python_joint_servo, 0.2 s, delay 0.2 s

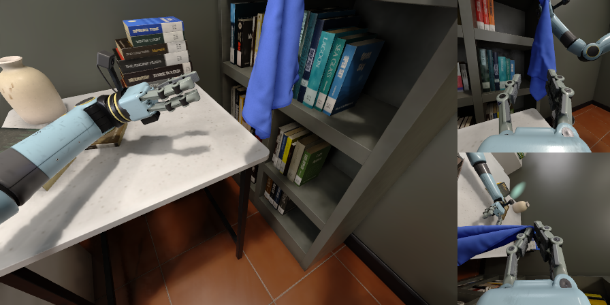R joints 53 -7 84 78 -102 63, 539 32 1175, -10 97 -21, 32 23 92, 3. L joints 15 20 74 -52 79 -97, 514 191 936, 30 -90 31, -95 -31 0, 50. Torso joints 417. Head 15 42. Camera 155 22 1100, 72 19 -67, 26 -97 0
right.servo_j([0.923, -0.125, 1.471, 1.366, -1.773, 1.099])
right.gripper.move(0.003)
left.servo_j([0.269, 0.347, 1.283, -0.901, 1.378, -1.688])
left.gripper.move(0.050)
torso.move(0.417)
head.move(0.262, 0.732)

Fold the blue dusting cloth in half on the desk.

right.gripper.move(0.000)
